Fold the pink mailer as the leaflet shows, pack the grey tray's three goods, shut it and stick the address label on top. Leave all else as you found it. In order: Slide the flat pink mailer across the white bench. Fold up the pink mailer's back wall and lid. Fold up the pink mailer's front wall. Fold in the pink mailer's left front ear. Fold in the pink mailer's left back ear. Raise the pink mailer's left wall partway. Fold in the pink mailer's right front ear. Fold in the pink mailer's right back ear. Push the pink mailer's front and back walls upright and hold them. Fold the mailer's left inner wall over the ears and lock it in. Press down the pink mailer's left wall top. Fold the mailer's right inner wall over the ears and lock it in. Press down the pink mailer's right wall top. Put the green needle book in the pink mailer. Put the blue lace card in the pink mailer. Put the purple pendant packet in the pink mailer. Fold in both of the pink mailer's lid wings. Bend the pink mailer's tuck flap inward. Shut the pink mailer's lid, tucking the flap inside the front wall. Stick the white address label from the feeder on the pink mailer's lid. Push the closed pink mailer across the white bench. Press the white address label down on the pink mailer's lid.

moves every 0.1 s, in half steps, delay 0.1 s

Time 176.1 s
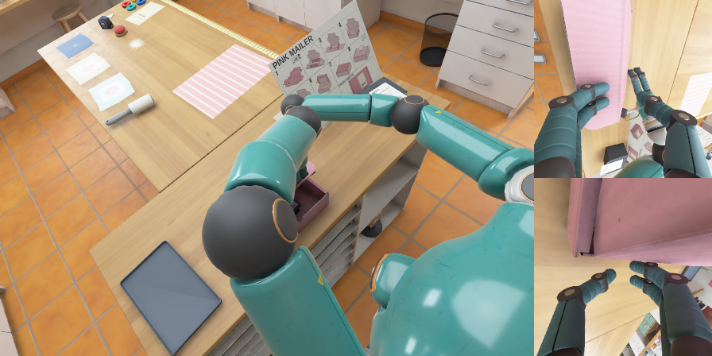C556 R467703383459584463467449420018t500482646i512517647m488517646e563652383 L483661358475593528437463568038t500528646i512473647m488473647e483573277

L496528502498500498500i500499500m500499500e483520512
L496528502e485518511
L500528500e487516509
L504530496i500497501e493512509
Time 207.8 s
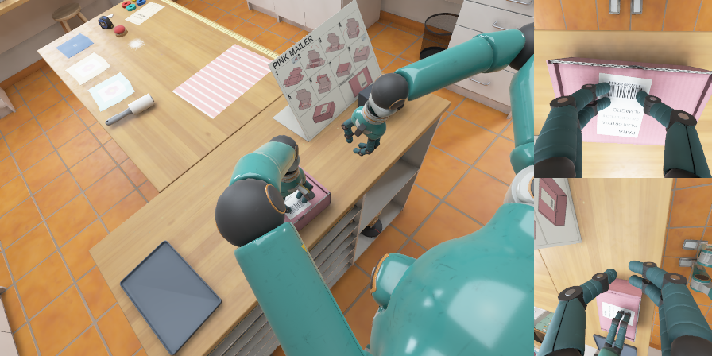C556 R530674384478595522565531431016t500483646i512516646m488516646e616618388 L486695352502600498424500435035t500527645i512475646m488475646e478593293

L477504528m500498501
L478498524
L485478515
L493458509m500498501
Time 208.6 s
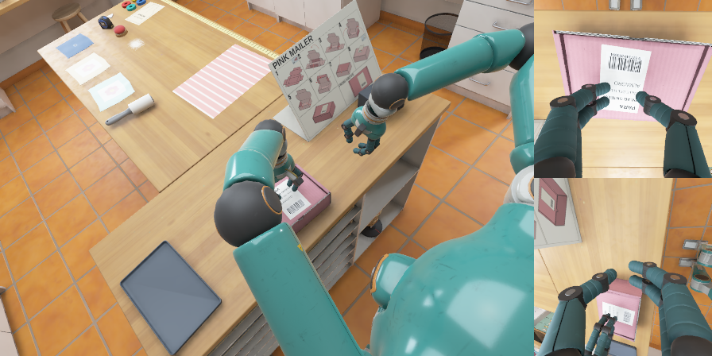C556 R530674384478595522565531431016t500483646i512516646m488516646e616618388 L481688359502600498424500435035t500527645i512475646m488473647e477596294

hold
hold
R504496500t500492500i500509500m500508500 L493460489t500509500i500491500m500492499
R506490501t500483500i500517500m500517500 L482428476t500517500i500483500m500483499e480456460
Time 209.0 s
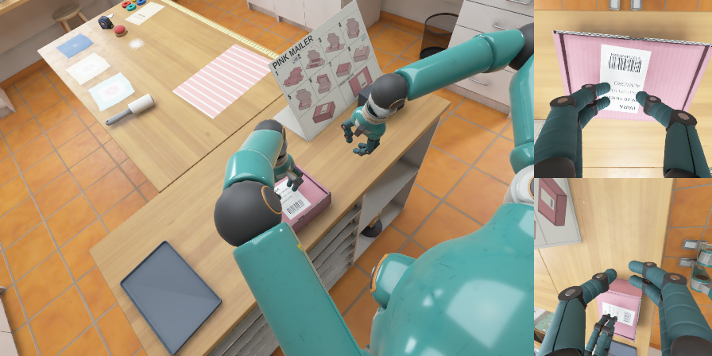C556 R530674384479595522565531431016t500483646i512516646m488516646e616618388 L481688359502600497424500435035t500527645i512475646m488474647e477596294

R508486501t500476500i500524500m500524500 L461434451502500500500t500521500i500479500m500479500e456458438
R508488501 L445466429e439468429
R508490501 L434482420500500500500e432478422
R508488503 L434482420500500502500e438482419
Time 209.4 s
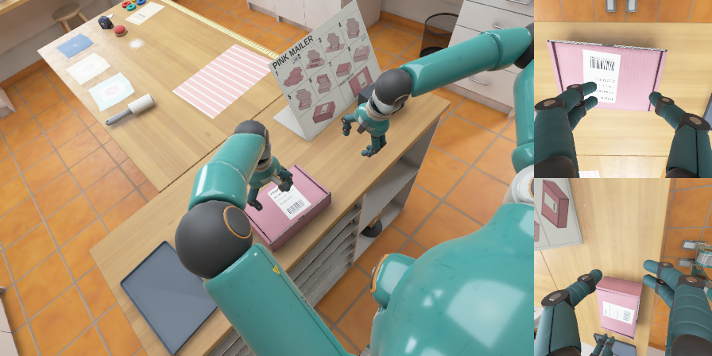C556 R532672384479595522565531431061t500460646i512538647m488538647e617617387 L471676347502600499424501435075t500547645i512455647m488455647e468587282

R508488501 L434482420e436494416
R508488501 L434484420500500502500e444496413
R508488501 L432486420e445504409
R508488503 L434484420e453506410
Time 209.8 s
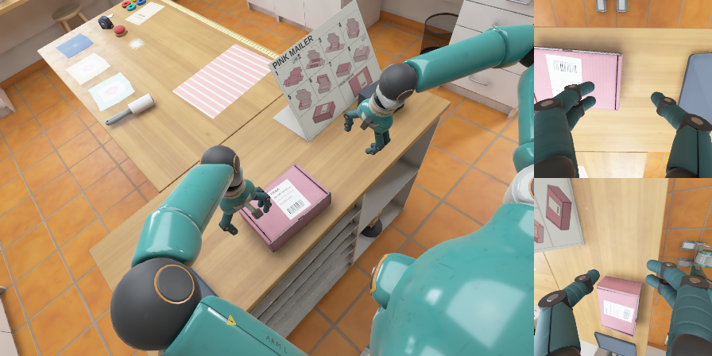C556 R534669385478595522565531431065t500458646i512540646m488540646e620616386 L457672330501600500424501435078t500549645i512453646m488453647e455585264

R508490503 L434484420500500500500e459510405
R508492501 L439486425e464518413
L461490453
L486494483
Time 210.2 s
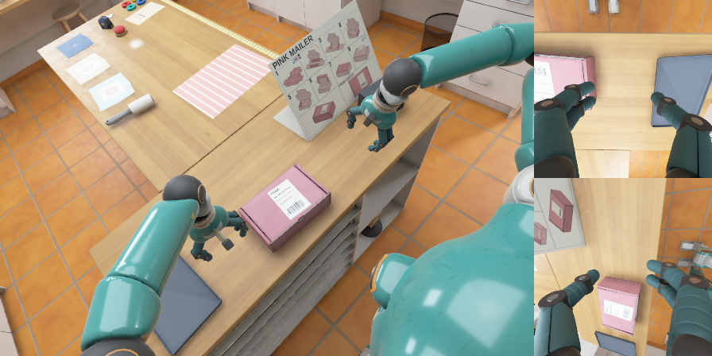C556 R535667385478595522565531431065t500458646i512540646m488540646e622615385 L444669314501600501424501435079t500549645i512453646m488453647e446588244

L500502500498500502500
R502500502
hold
L500498498
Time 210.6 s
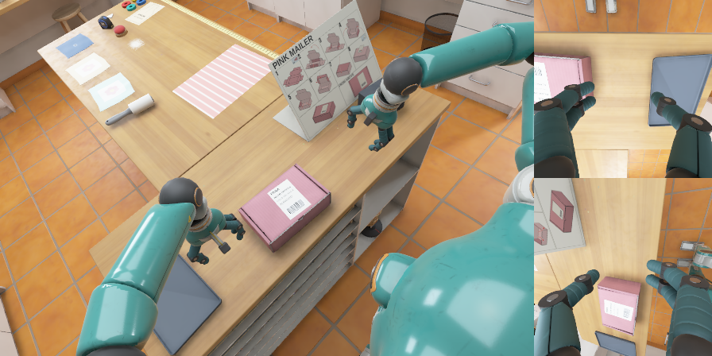C556 R536667385478595522565531431065t500458646i512540646m488540646e622615385 L443669314500600500424500435079t500549645i512453646m488453647e445588242

hold
hold
hold
hold
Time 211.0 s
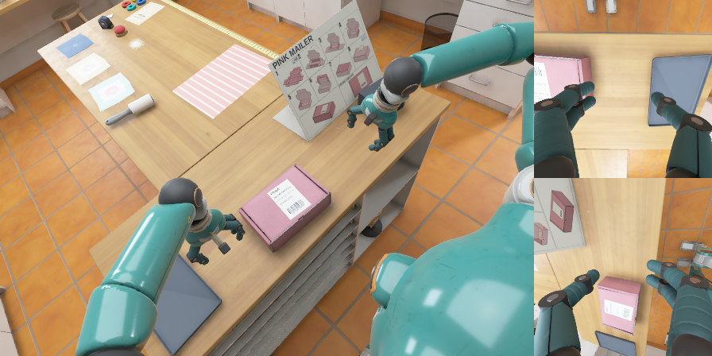C556 R535667385478595522565531431065t500458646i512540646m488540646e622615385 L443669313500600500424500435079t500549645i512453646m488453647e445588242

hold
hold
hold
hold
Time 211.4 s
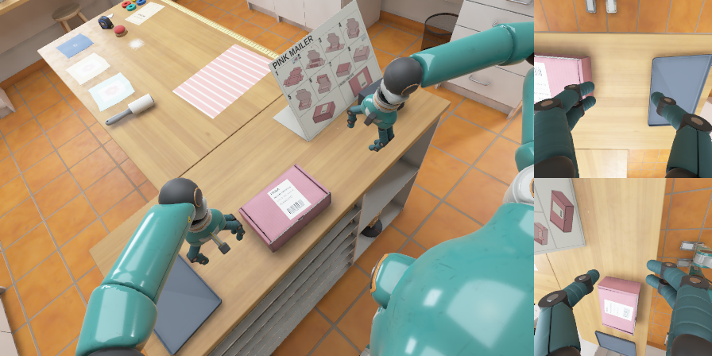C556 R535667385478595522565531431065t500458646i512540646m488540646e622615385 L443669313500600500424500435079t500549645i512453646m488453647e445588242

hold
hold
hold
hold
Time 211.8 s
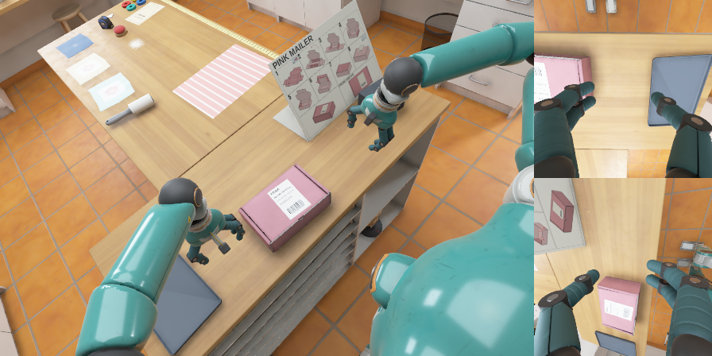C556 R535667385478595522565531431065t500458646i512540646m488540646e622615385 L443669313500600500424500435079t500549645i512453646m488453647e445588242

done
